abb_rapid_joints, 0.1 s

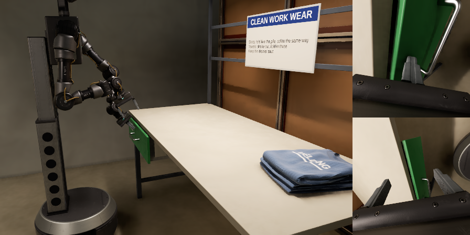R joints -12 9 -12 124 -14 -84 -65, 395 -213 940, 44 3 -90, -90 -6 -44, 96. L joints 46 3 -129 69 -6 -66 46, 447 62 758, 67 4 -74, -74 -4 -67, 0. Torso joints 942. Base. Camera 158 -1963 1340, 29 93 -24, 95 -30 -1
T_ROB_R: MoveAbsJ [-12.4,9.2,-11.7,123.8,-13.6,-84.1,-64.8], vmax, fine, tool0;
T_ROB_R: g_MoveTo 96.2;
T_ROB_L: MoveAbsJ [45.5,3.1,-128.9,68.7,-5.7,-65.7,46.3], vmax, fine, tool0;
T_ROB_L: g_MoveTo 0.0;
Set_torso [942.5];
Set_base [0.0,0.0,0.0];

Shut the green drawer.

T_ROB_L: MoveAbsJ [45.7,3.0,-128.8,68.0,-5.8,-65.1,46.3], vmax, fine, tool0;
T_ROB_L: g_MoveTo 0.1;
Set_base [0.2,0.0,0.0];
